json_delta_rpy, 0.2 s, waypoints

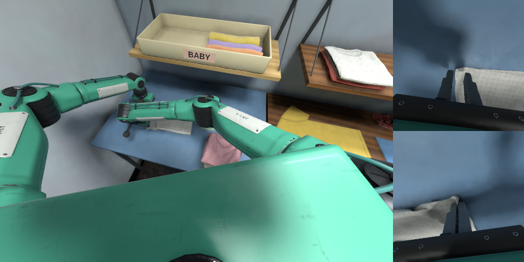R 593 202 20, 27 -14 -95, 37 93 -4, 2. L 703 184 38, 0 -2 -100, -36 -93 2, 20. Base. Camera 122 -10 687, 49 -9 -87, -18 -98 0

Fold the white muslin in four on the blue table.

{"right": {"position": {"x": 0.0, "y": 0.2, "z": -0.1}, "grip": 0.03}, "left": {"position": {"x": -6.4, "y": -1.7, "z": -6.3}, "rotation": {"roll": -0.9, "pitch": 0.8, "yaw": 2.5}, "grip": 0.36}, "base": {"forward": 0.1, "left": 0.0, "turn_left": 0.0}}
